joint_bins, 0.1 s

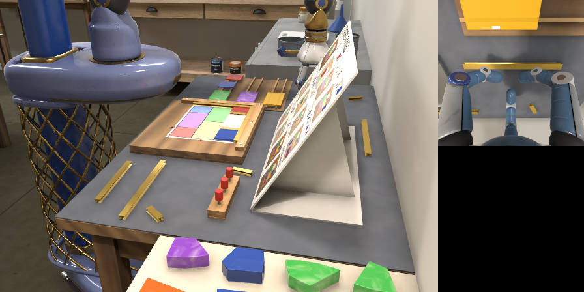R joints -4 55 8 76 -8 50 -46, 616 89 33, -1 0 -100, 49 87 0, 31, tips 0 -24 132, 20 12 133, -20 11 133. Torso joints 585. Base. Camera 665 -1079 435, -24 86 -45, 97 26 -2

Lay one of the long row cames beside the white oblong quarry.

128 128 128 133 128 124 129 56 128 128 128 128 128 128 128 128 128 128 128 128 128
